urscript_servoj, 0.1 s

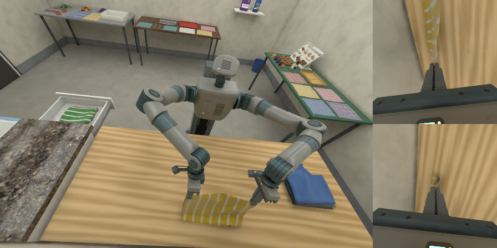R joints 122 23 -118 84 -74 69 -36, 740 -137 1017, 31 0 -95, -95 -2 -31, 2. L joints 114 31 -105 87 96 -79 -35, 735 184 1016, 31 0 -95, -95 -1 -31, 2. Torso joints 592. Base. Camera 897 -217 1752, -63 3 -77, -9 99 11
servoj([2.1277, 0.4035, -2.0653, 1.4739, -1.2979, 1.2018, -0.6226]) # right
rq_move(250) # right
servoj([1.9950, 0.5427, -1.8289, 1.5161, 1.6741, -1.3779, -0.6047]) # left
rq_move(250) # left
set_torso([0.592])
set_base([0.000, 0.000, 0.0000])

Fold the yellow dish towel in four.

servoj([2.1446, 0.4441, -2.0789, 1.6010, -1.3449, 1.1587, -0.5394]) # right
rq_move(255) # right
servoj([1.9963, 0.5852, -1.8339, 1.6350, 1.6418, -1.3572, -0.5234]) # left
rq_move(255) # left
